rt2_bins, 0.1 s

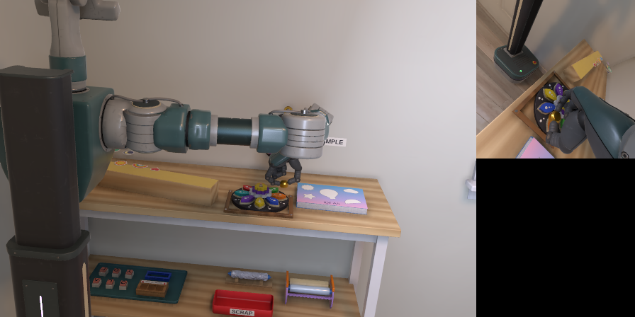R 397 -489 72, 12 -12 -99, -14 98 -13, 11, tips 18 29 107, 18 64 108, 6 45 63, -10 42 56, -22 41 51. Base. Camera -943 -445 639, 94 7 -34, 9 -99 5

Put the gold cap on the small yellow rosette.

0 134 141 125 135 134 115 255 128 128 128 128 128 128 128 128 128 128 128 128 128 128 128 128 128 128
